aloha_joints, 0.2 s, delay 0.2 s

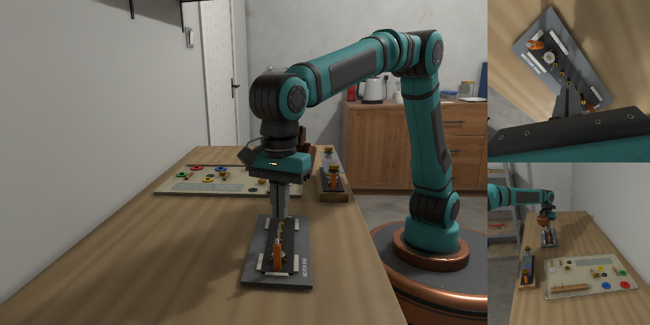R joints -34 22 79 0 78 164, 738 456 879, 0 -1 -100, 76 -65 0, 3. Camera 871 1058 1160, -10 -96 -27, -99 12 -5
[-0.594, 0.388, 1.385, -0.006, 1.367, 2.867, 0.03]

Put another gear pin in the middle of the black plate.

[-0.593, 0.391, 1.401, -0.004, 1.347, 2.866, 0.00]
